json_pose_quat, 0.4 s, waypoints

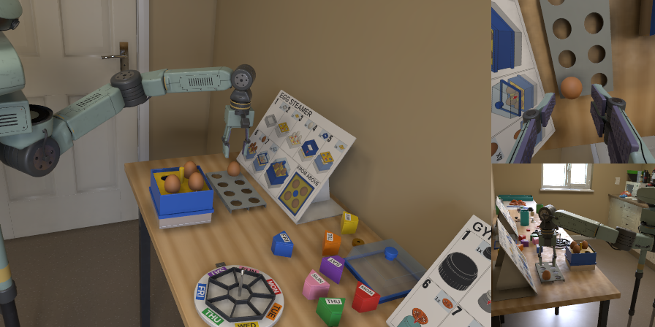R 819 -89 108, -1 0 -100, -94 34 1, 50. Base. Camera 78 -1104 716, 55 70 -46, 82 -57 11
{"arm": {"position": [0.819, -0.089, 0.108], "rotation": [0.004, 0.574, -0.819, -0.001], "gripper": 0.050}, "base": [0.000, 0.000, 0.000]}

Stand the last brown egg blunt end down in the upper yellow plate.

{"arm": {"position": [0.824, -0.086, 0.048], "rotation": [0.001, 0.574, -0.819, 0.000]}}
